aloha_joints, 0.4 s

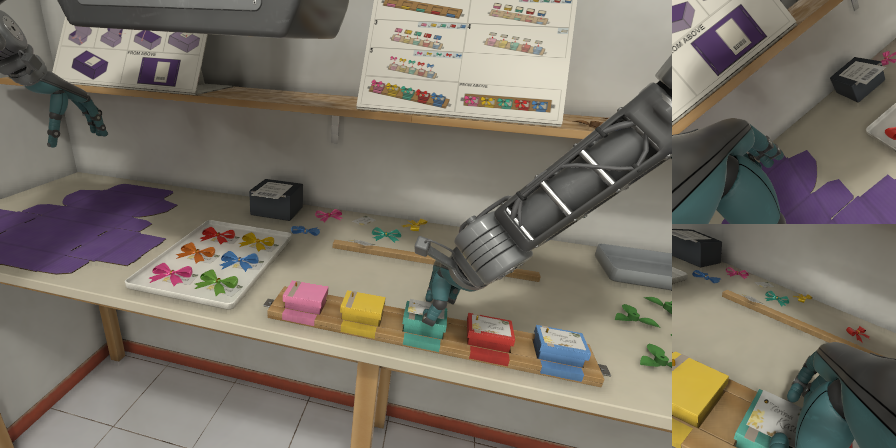R joints -38 78 -51 116 -71 -33 142, 124 -308 49, -4 25 -97, 99 12 -1, 22, tips 17 22 106, 17 72 107, 6 45 66, -10 43 58. L joints -61 0 58 138 72 -63 -42, 145 475 248, 1 -1 -100, -100 2 -1, 96, tips 15 12 123, 21 -106 124, 4 -106 125, -13 -107 122. Torso joints 527. Base. Camera -491 -363 476, 85 32 -41, 37 -93 5
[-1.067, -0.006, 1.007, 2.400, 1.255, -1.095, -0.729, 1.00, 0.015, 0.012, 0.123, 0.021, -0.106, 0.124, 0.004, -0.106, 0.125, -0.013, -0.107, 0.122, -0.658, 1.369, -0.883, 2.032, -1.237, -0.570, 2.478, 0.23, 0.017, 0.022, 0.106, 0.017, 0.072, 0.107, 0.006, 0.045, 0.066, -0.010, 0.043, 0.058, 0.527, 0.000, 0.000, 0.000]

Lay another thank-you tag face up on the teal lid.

[-1.067, -0.006, 1.007, 2.400, 1.256, -1.096, -0.729, 1.00, 0.015, 0.012, 0.123, 0.021, -0.106, 0.124, 0.004, -0.106, 0.125, -0.013, -0.107, 0.122, -0.656, 1.360, -0.884, 2.023, -1.241, -0.566, 2.478, 0.07, 0.017, 0.024, 0.105, 0.017, 0.069, 0.107, 0.006, 0.045, 0.066, -0.010, 0.042, 0.057, 0.527, 0.000, 0.000, 0.000]
